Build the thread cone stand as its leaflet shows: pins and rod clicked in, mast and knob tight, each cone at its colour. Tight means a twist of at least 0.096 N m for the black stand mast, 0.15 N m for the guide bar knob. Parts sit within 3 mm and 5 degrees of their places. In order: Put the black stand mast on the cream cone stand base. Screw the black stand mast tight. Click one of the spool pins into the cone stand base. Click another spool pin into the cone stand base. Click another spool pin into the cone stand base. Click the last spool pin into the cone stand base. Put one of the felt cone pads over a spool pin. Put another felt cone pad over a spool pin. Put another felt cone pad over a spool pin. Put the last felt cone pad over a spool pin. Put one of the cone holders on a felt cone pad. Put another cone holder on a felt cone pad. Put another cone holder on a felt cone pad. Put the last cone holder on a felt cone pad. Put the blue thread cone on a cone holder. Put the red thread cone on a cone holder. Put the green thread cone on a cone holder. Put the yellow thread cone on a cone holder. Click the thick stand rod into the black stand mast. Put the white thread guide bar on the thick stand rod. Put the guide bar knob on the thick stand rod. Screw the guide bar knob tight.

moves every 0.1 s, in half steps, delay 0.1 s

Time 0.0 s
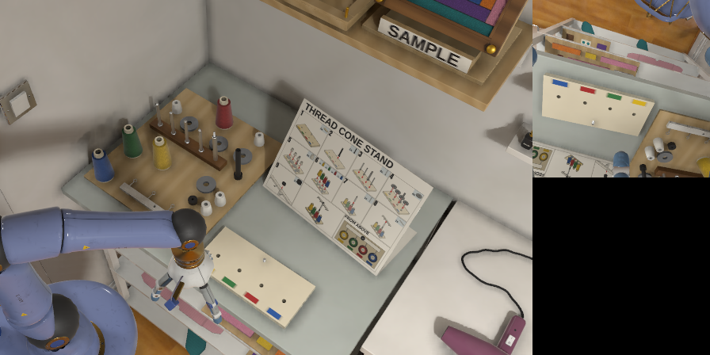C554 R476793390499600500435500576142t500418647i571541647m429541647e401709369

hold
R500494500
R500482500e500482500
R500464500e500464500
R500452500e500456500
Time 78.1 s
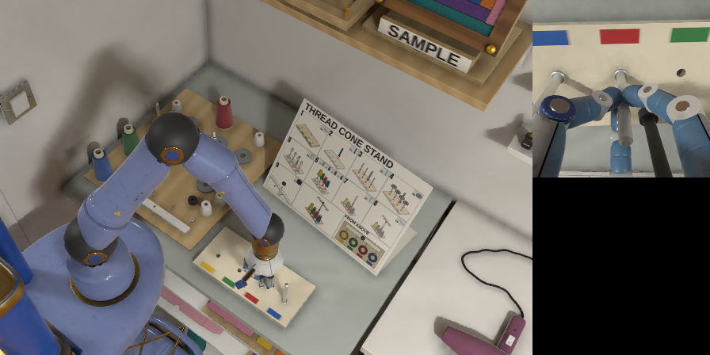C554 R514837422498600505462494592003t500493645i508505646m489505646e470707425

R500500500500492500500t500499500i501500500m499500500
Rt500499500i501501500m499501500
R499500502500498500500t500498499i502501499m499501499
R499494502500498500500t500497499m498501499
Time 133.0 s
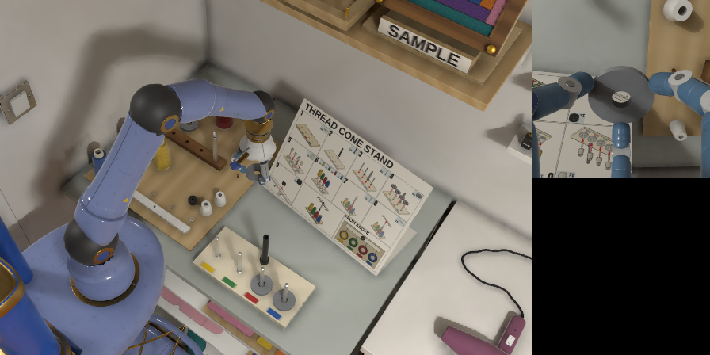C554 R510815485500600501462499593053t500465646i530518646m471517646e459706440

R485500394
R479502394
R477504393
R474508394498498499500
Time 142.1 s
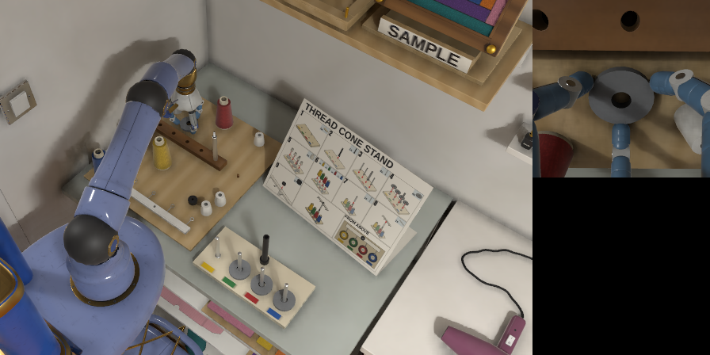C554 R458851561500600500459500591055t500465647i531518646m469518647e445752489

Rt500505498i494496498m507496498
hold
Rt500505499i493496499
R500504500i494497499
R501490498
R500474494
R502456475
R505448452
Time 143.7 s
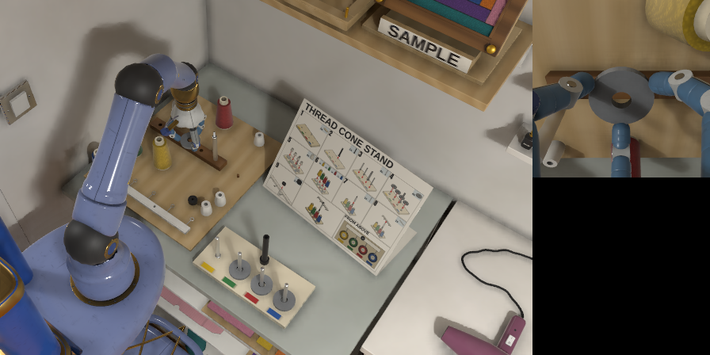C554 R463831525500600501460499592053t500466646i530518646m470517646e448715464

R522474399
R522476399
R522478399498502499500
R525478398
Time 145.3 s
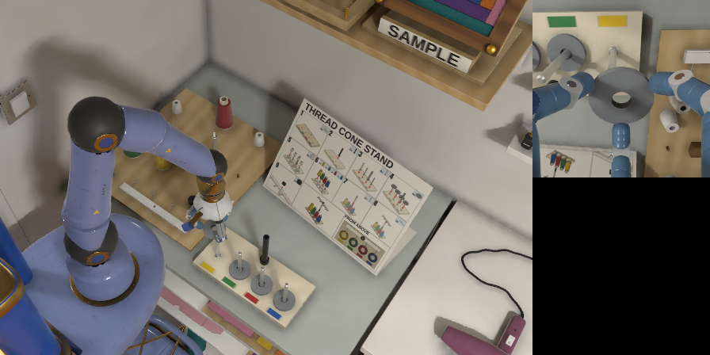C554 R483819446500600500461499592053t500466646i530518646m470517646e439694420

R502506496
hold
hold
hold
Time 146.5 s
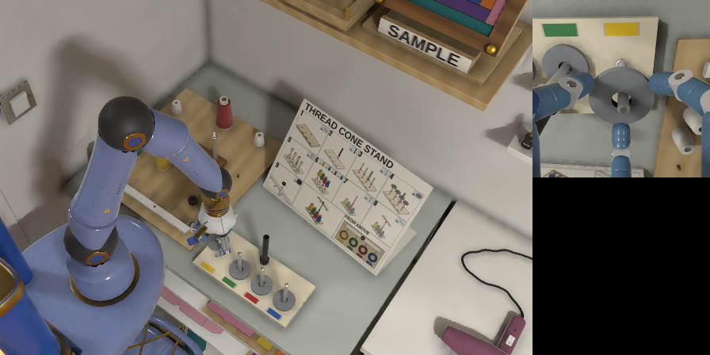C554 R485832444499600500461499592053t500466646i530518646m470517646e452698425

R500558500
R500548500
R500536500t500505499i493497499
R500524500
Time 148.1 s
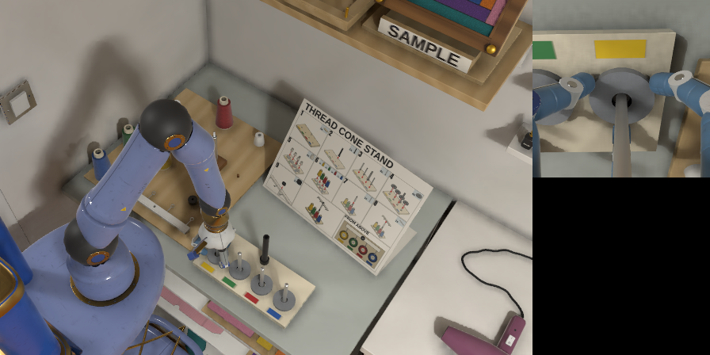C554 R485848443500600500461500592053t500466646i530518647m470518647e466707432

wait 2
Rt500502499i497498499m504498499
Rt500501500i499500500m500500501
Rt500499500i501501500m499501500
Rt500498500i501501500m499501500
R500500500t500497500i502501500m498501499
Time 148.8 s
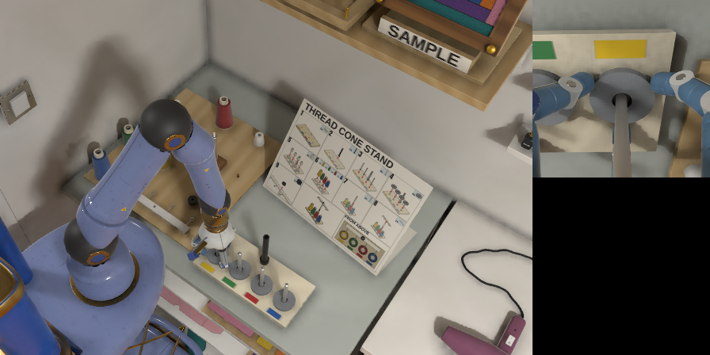C554 R485848443500600500461500592056t500465647i531519647m468519647e466707432

Rt500497500i502501500m498501500
Rt500495500i504502500m496502500
Ri504501500
Rt500497500
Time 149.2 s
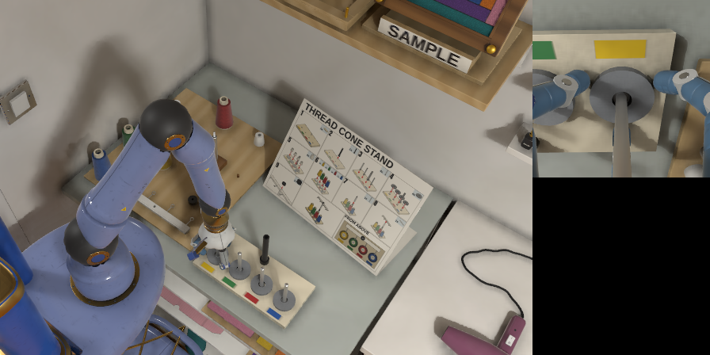C554 R485848443500600500461500592063t500461647i534521647m466520647e466707432

hold
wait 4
R500478500
R500454500
R498428499e434458471
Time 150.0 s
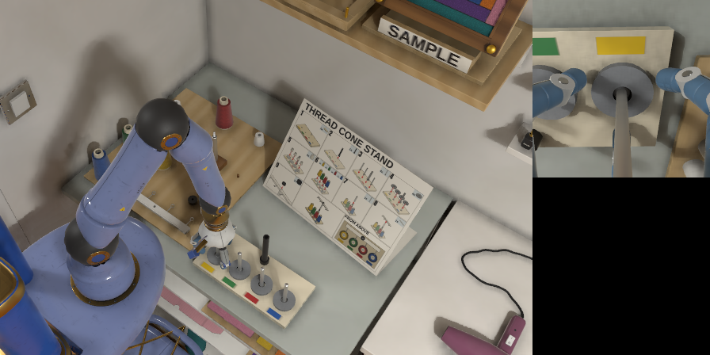C554 R485845443500600500461500592067t500459647i536521647m464521647e464705431

R501412498e416454463
R498414499e420462463
R497426501e432474470
R498448516499492502500
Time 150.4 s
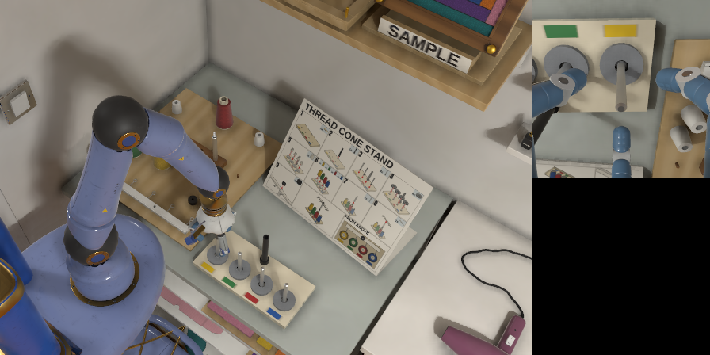C554 R484827443500600501461499592067t500459647i536521647m464521647e448696424

R493470534499482502500
R485490563499472502500
R479504587500464500500
R477518599500460500500
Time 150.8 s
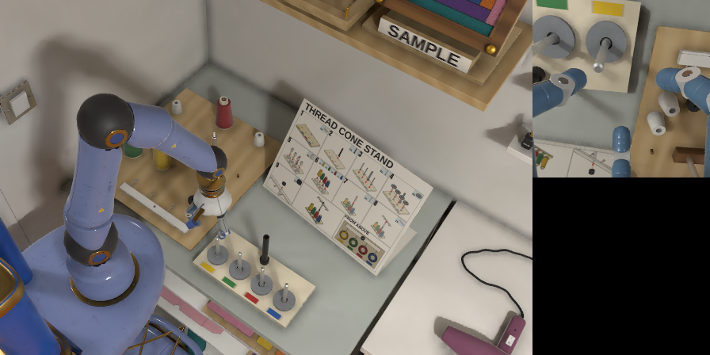C554 R482822453500600500447500585067t500459647i536521647m464521647e442694423

R474526600502460501500
R476532594502460501500
R480536580503464499500
R486534555503474499500
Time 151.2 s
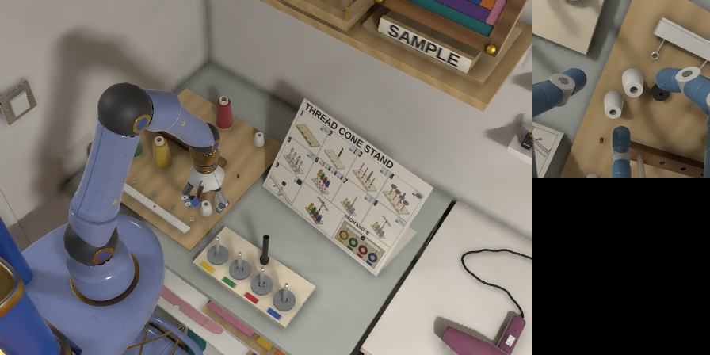C554 R477828474500600499424500566067t500459647i536521647m464521647e448699434

R491528531502482501500
R497518514
hold
R500500500501500498500
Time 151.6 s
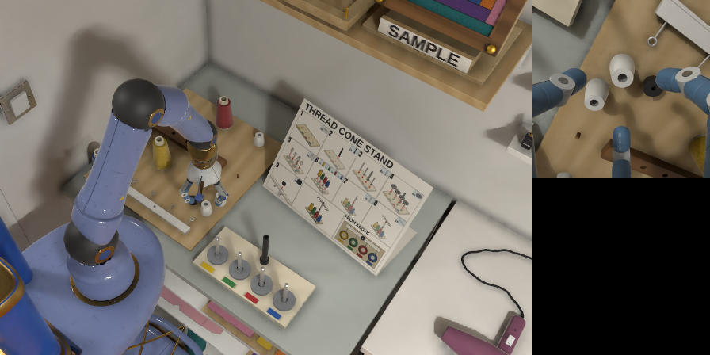C554 R476833480499600500418499557067t500459647i536521647m464521647e453703441

hold
hold
R500514500t500503500i497498500m503498500
R498530499t500508500i493496500m508495500
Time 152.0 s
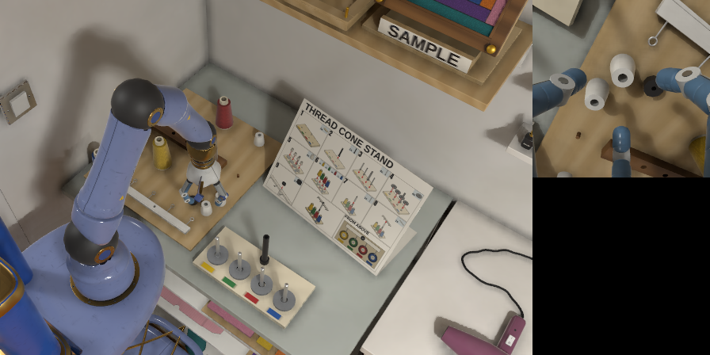C554 R476833480500600500418500557067t500459647i536521647m464521647e452702441

R498538499t500503500i498499500m502499500
R500538500t500505499i494496498m506496498
R500538500t500502500i498499500m502498500
R500536500t500504500i496498500m504497500
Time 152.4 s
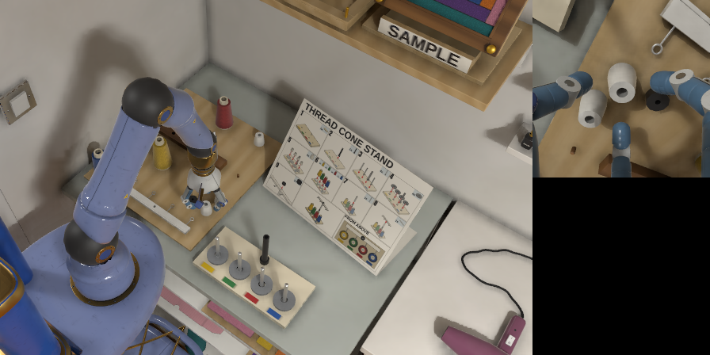C554 R475841480500600500418500557053t500465646i530517646m470517646e456706446

R500534500t500504501i497498501m503498501
R500528500t500501500i499499500m501500500
R500516500t500504499i495497499m505497499
Rt500502500i498499500m501500500
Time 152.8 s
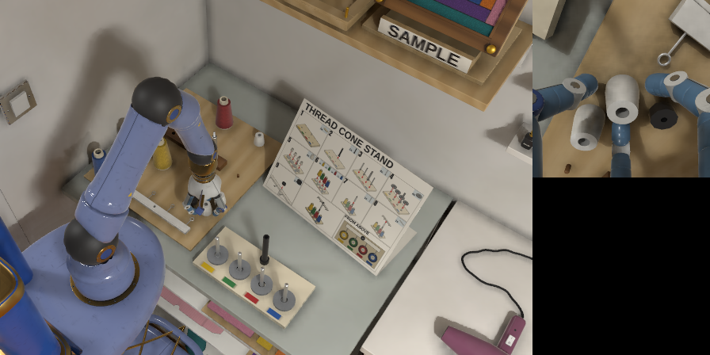C554 R475848480500600500418500557047t500468647i527516647m473515647e459711451

Rt500503499i497498499m504498499
Rt500505499i495497498m506497498
Rt500502500i498499500m502499500
R498500499t500503501i498499501m502499501
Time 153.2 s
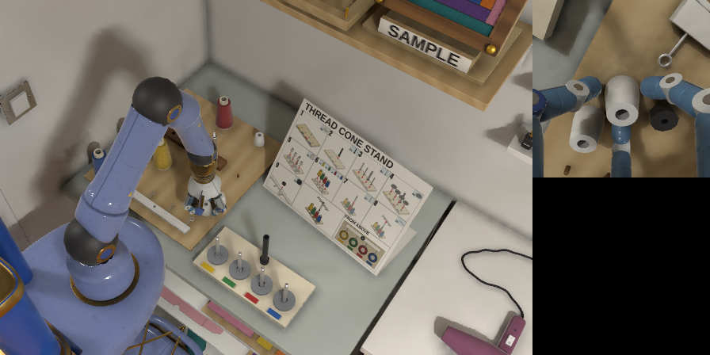C554 R475848480500600500418500557036t500473645i523513645m478513645e459711451

Rt500502501i499499501m502499501
R498500499t500504501i497498501
Rt500505500i496498500m504498500
Rt500505500i496498500m504498500
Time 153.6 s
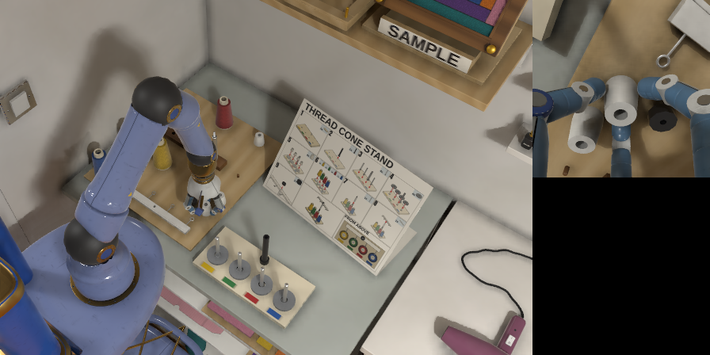C554 R475848480500600500418500557031t500477647i521512647m480512646e459711451

Rt500505500i496498500m504498500
Rt500502499i498499499m502499499
Rt500506497i493496496m507496496
Rt500510495i488493493m512493493
R500498500t500511495i486492493m513492493
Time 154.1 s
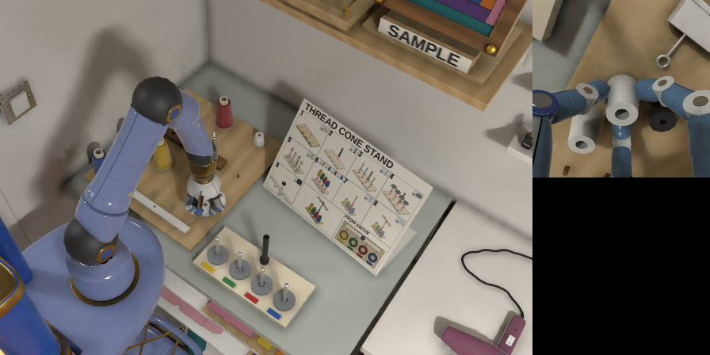C554 R475848480500600500418500557026t500480646i519511646m482511646e459711451

R501484498i487493494
R502470494500502500500
R510456480500506500500
R521446465500510500500
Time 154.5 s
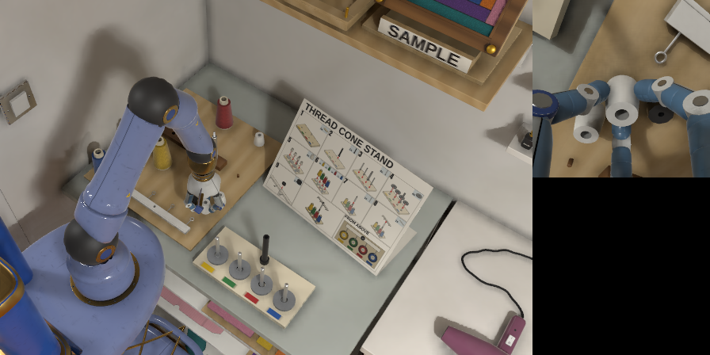C554 R475844479500600500418500558025t500480646i518510646m482510646e458709449

R530440448500514500500
R541440432499516502500
R547444424499518502500
R551450424498518499500
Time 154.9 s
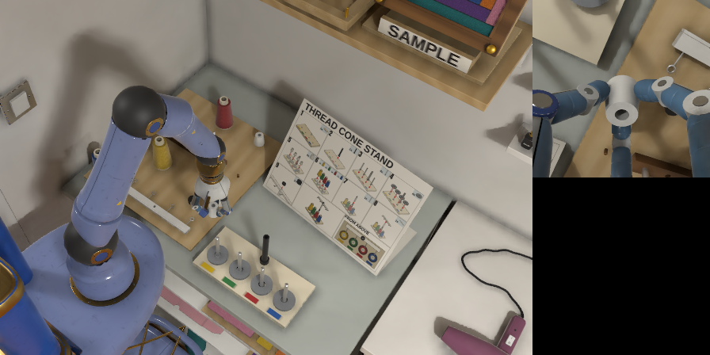C554 R483831467500600501425499566025t500480646i518510646m482510646e454701435

R554454423498516499500
R556458422497516501500
R559460420499518502500
R561464421500518500500
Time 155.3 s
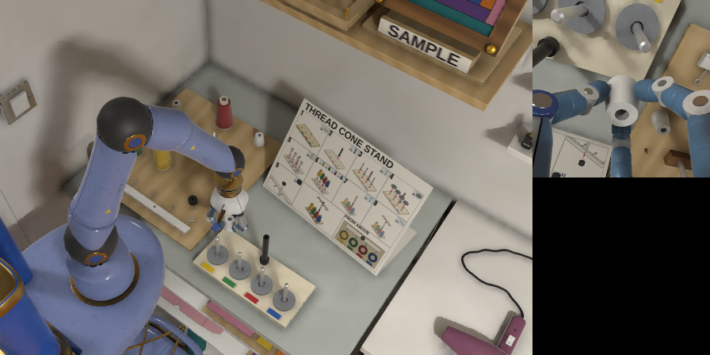C554 R494821450500600501434499575025t500480646i518510646m482510646e450697424

R563468422498518499500
R564472425498516499500
R567474426498516499500
R570480425498518499500
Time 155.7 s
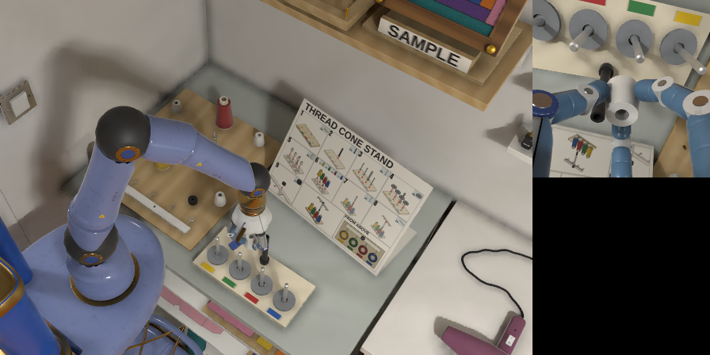C554 R508815433500600501445499583025t500480646i518510646m482510646e450696418

R573488428498518499500
R571496432498516499500
R558510444498512499500
R542522461498510499500
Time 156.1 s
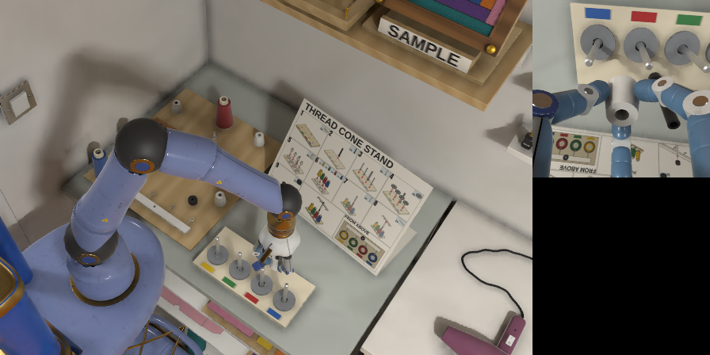C554 R524813418499600500455499590025t500480646i518510646m482510646e458700414

R524524479499508497500
R509520493501504498500
hold
R500504500
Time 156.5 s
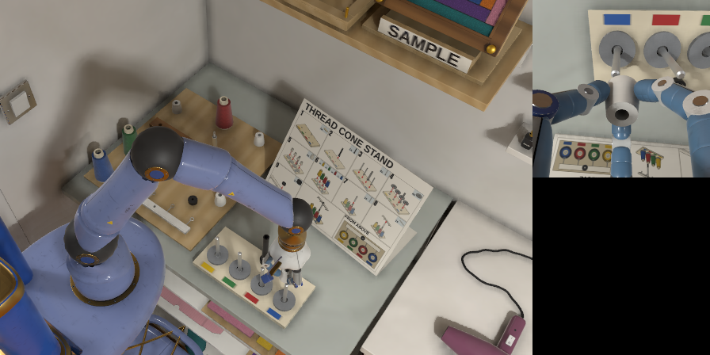C554 R528817414500600501460499591025t500480646i518510646m482510646e465703412

hold
hold
R502506496498500499500
R504514491
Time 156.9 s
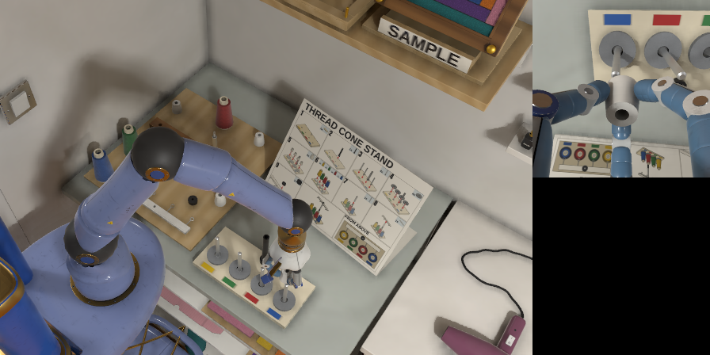C554 R528818414500600500459500591025t500480646i518510646m482510646e465703412

R504520491
R503522493
R499524497
R500528500
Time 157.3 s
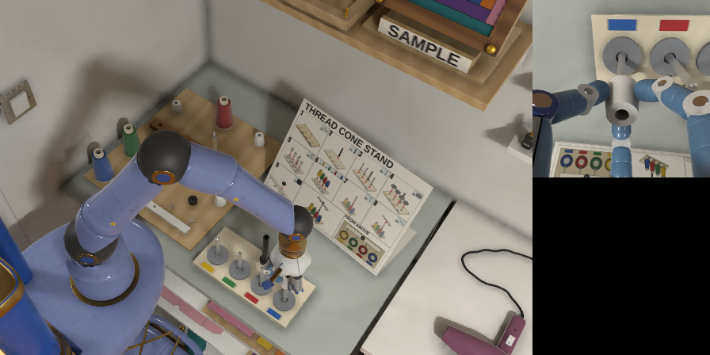C554 R529822412500600500459500591025t500480646i518510646m482510646e468705412

R502540501
R500552500
R500560500
R500560500
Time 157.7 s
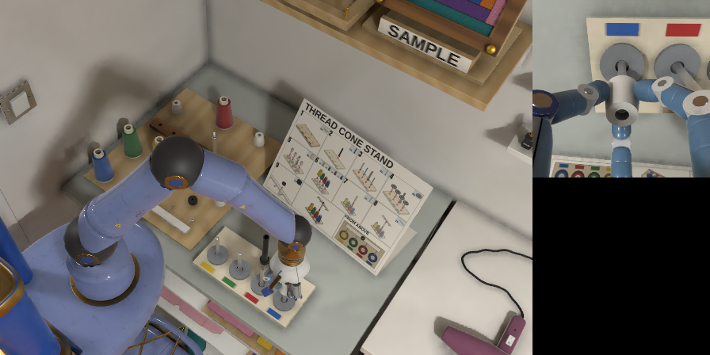C554 R529832412500600500459500591025t500480646i518510646m482510646e473708412

R500552500
R500542500
R500530500
R500522500
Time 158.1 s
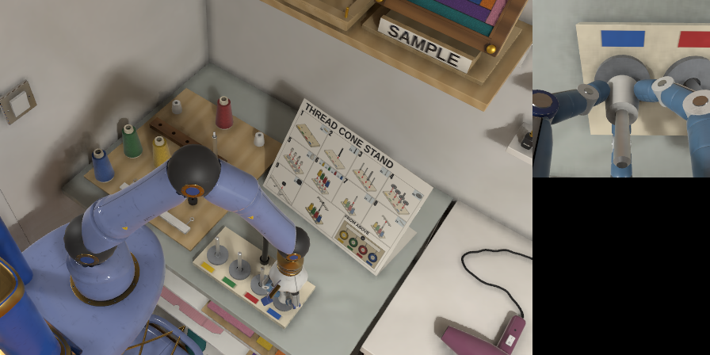C554 R529843412500600500459500591025t500480646i518510646m483510646e480714412

hold
hold
R500500500
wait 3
R500502500500496500500t500508496i489494495m511494495
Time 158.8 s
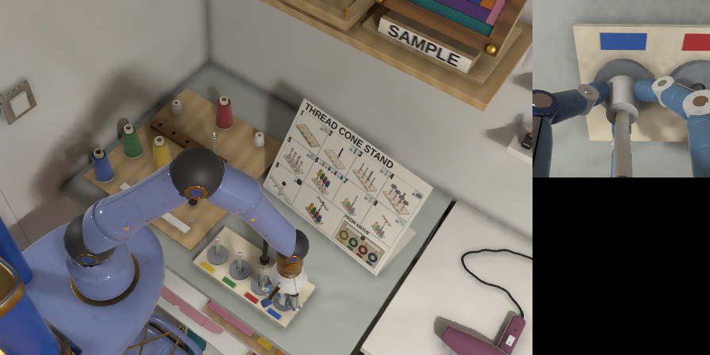C554 R529844412500600500459500591025t500480646i518510646m483510646e481715412

R500502500500494500500t500504498i495498498m505498498
R500502500500494500500t500499500i501500500m499500500
R500500500500494500500t500499500i501500500m499501500
Rt500498500i502501500m499501500
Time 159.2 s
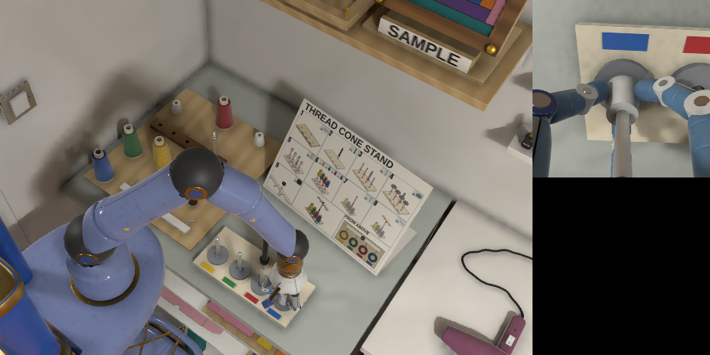C554 R529844412500600500456500590027t500479646i519511646m481511646e481715412

R500496500t500498500i502501500m499501500
R500478500t500495500i504502500m496502500
R500456500t500493500i505503500m495503500
R498432499
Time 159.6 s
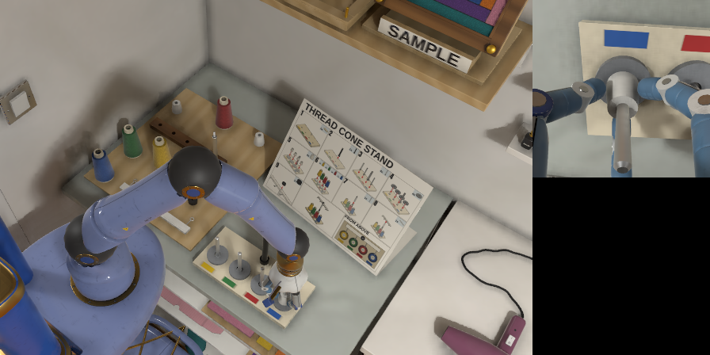C554 R529841412500600500455500589034t500475646i522513646m479512646e480714411

R498412499m497502501
R496410505500500500500i501501501
R493420512
R479436535
